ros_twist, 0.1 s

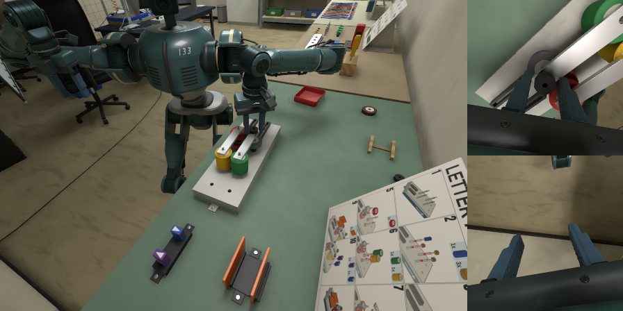R 289 -265 242, 0 1 -100, -1 100 1, 62. L 306 301 132, 1 1 -100, 27 -96 0, 35. Base. Camera 844 310 542, -71 -10 -70, -10 99 -5

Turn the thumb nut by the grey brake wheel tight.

right_twist: {linear: {x: 0.000, y: 0.000, z: 0.000}, angular: {x: 0.00, y: 0.00, z: 0.00}}
right_gripper: {position: 0.062}
left_twist: {linear: {x: 0.000, y: 0.000, z: 0.000}, angular: {x: 0.00, y: 0.00, z: 0.00}}
left_gripper: {position: 0.021}
cmd_vel: {linear: {x: 0.000, y: 0.000}, angular: {z: 0.00}}
